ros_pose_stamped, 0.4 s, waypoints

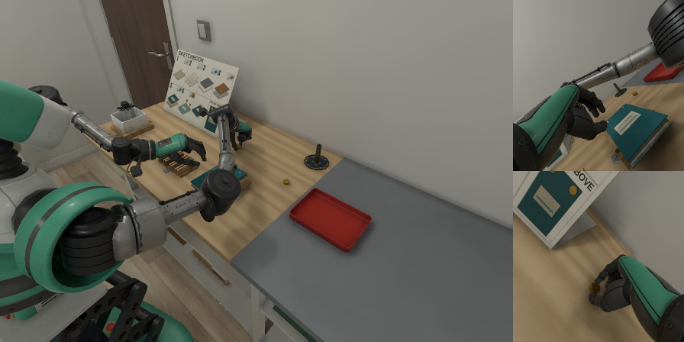R 731 -145 15, 0 0 -100, 100 -4 0, 9, tips 15 30 125, 16 65 126, 6 43 74, -10 41 66, -21 39 60. L 473 -154 118, 48 -44 -76, -56 51 -65, 13, tips 15 -33 124, 24 -61 125, 6 -60 125, -10 -40 66, -22 -39 60. Base. Camera -67 -630 638, 69 35 -63, 44 -90 -1
right_pose: {position: {x: 0.7313, y: -0.1446, z: 0.0154}, orientation: {x: 0.720, y: 0.694, z: 0.000, w: 0.002}}
right_gripper: {position: 0.0095}
right_thumb: {thumb_x: 0.0151, thumb_y: 0.0298, thumb_z: 0.1248}
right_index: {index_x: 0.0156, index_y: 0.0653, index_z: 0.1257}
right_middle: {middle_x: 0.0061, middle_y: 0.0432, middle_z: 0.0743}
right_ring: {ring_x: -0.0096, ring_y: 0.0406, ring_z: 0.0662}
right_little: {little_x: -0.0213, little_y: 0.0390, little_z: 0.0598}
left_pose: {position: {x: 0.4729, y: -0.1538, z: 0.1181}, orientation: {x: -0.381, y: 0.856, z: -0.319, w: 0.141}}
left_gripper: {position: 0.0128}
left_thumb: {thumb_x: 0.0152, thumb_y: -0.0330, thumb_z: 0.1245}
left_index: {index_x: 0.0242, index_y: -0.0612, index_z: 0.1248}
left_middle: {middle_x: 0.0058, middle_y: -0.0605, middle_z: 0.1251}
left_ring: {ring_x: -0.0102, ring_y: -0.0402, ring_z: 0.0658}
left_little: {little_x: -0.0215, little_y: -0.0388, little_z: 0.0596}
base: {forward: 0.0000, left: 0.0000, turn_left: 0.000}

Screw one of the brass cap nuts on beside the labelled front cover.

right_pose: {position: {x: 0.7311, y: -0.1439, z: 0.0372}, orientation: {x: 0.720, y: 0.694, z: 0.000, w: 0.001}}
right_gripper: {position: 0.0000}
right_thumb: {thumb_x: 0.0160, thumb_y: 0.0422, thumb_z: 0.1210}
right_index: {index_x: 0.0165, index_y: 0.0539, index_z: 0.1218}
right_middle: {middle_x: 0.0061, middle_y: 0.0433, middle_z: 0.0713}
right_ring: {ring_x: -0.0096, ring_y: 0.0406, ring_z: 0.0632}
right_little: {little_x: -0.0203, little_y: 0.0390, little_z: 0.0568}
left_pose: {position: {x: 0.4721, y: -0.1534, z: 0.1174}, orientation: {x: -0.381, y: 0.856, z: -0.318, w: 0.141}}
left_gripper: {position: 0.0129}
left_thumb: {thumb_x: 0.0153, thumb_y: -0.0328, thumb_z: 0.1245}
left_middle: {middle_x: 0.0057, middle_y: -0.0604, middle_z: 0.1250}
left_little: {little_x: -0.0213, little_y: -0.0387, little_z: 0.0597}
base: {forward: -0.0004, left: -0.0004, turn_left: 0.000}
